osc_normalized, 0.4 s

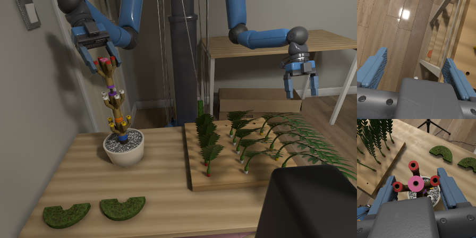R 622 -324 1062, 58 39 -72, 57 -82 1, 67. L 554 383 855, 50 2 -87, 3 -100 0, 94. Base. Camera 1266 -165 1264, -84 6 -55, 11 99 -6

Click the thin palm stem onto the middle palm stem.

[0.001, -0.002, -0.145, 0.000, 0.000, 0.000, -0.22, 0.000, 0.000, 0.000, 0.000, 0.000, 0.000, -1.00, 0.000, 0.000, 0.000]
